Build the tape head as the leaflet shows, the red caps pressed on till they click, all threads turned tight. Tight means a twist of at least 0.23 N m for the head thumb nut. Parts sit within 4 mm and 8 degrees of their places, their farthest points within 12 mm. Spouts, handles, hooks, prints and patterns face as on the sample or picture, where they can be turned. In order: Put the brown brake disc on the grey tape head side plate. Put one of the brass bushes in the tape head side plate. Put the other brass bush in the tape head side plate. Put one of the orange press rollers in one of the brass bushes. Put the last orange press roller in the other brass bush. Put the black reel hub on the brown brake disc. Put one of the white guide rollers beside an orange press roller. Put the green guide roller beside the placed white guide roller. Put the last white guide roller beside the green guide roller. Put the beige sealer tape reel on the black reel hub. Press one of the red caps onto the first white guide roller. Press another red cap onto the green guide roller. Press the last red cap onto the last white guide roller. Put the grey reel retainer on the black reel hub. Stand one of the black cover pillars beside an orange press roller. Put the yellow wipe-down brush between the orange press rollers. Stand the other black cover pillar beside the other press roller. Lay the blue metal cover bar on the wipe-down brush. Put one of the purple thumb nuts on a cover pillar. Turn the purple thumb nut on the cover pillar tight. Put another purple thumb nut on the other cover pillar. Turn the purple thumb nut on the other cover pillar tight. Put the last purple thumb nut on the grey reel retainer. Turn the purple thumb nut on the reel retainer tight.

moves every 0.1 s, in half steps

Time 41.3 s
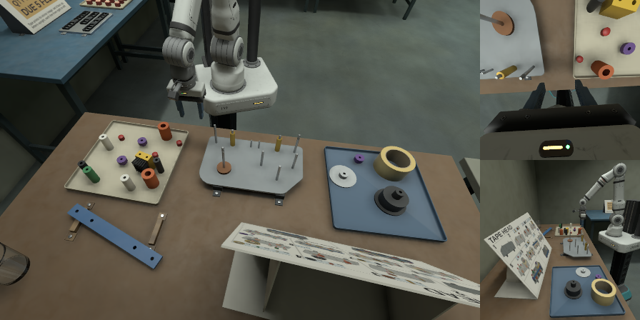C553 R456645405501600500401501512058e482524468

R386514521
R391522519
R401530518
R427542514
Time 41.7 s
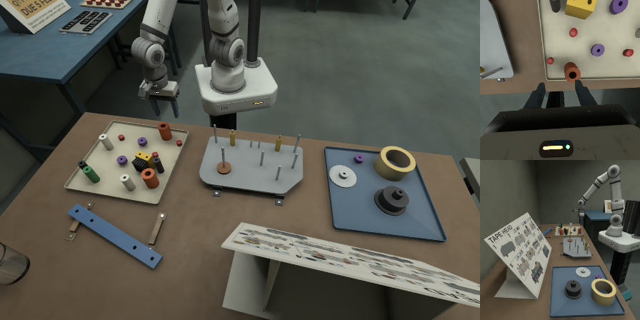C553 R433649410501600500401501511058e473526462

R455550508
R481544502
R494532501
hold
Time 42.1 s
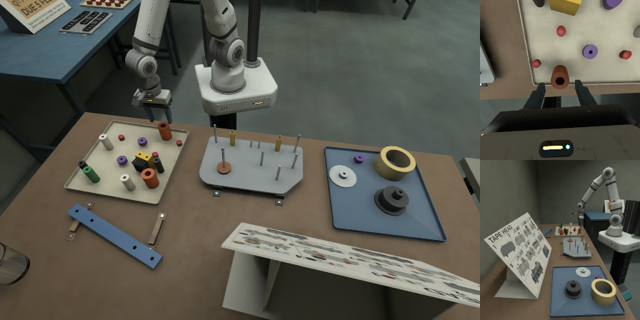C553 R427658411500600500401500511058e466528456

R500504500
hold
hold
R500512502
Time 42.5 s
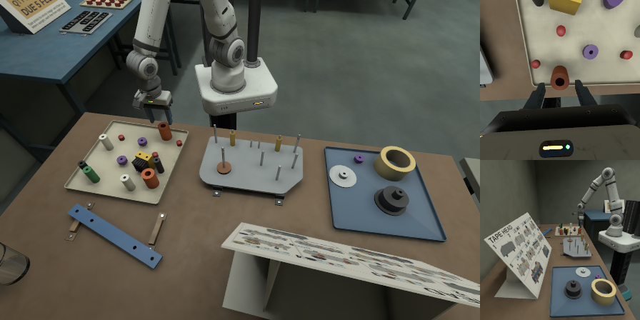C553 R427658411500600500401500511058e465528455

R501526502
R500536500
R500540500
R500532500
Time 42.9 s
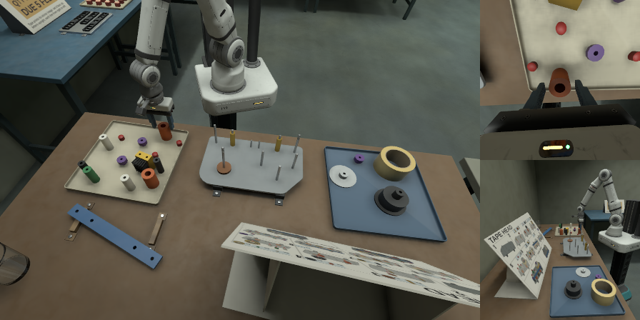C553 R427666411500600500401500511058e461531451

R500522500
hold
hold
R500500500
R500500500500500500460
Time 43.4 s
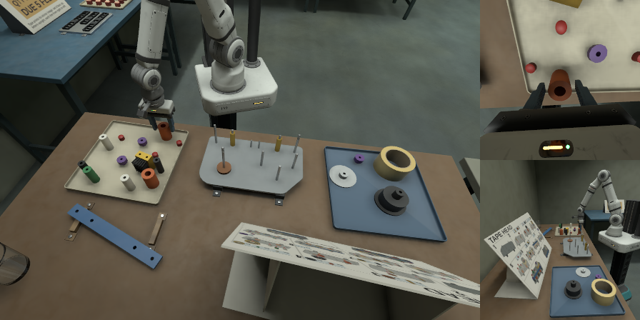C553 R427668411500600500401500511058e460532449

R500500500500500500460
R500500500500500500460
R500500502500500500460
R500500500500500500460
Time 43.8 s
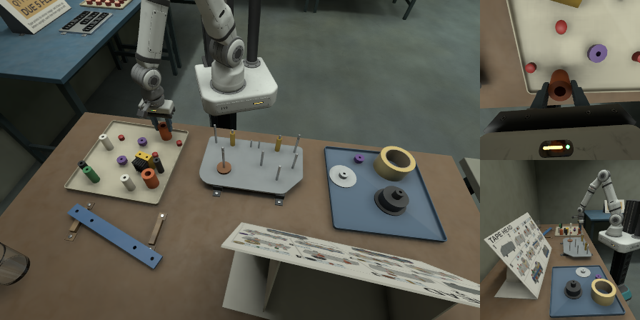C553 R427668411500600500401500511040e460532449

R500500500500500500490
R500500500500500500490
R500500500500500500490
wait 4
R504484499
R511464498
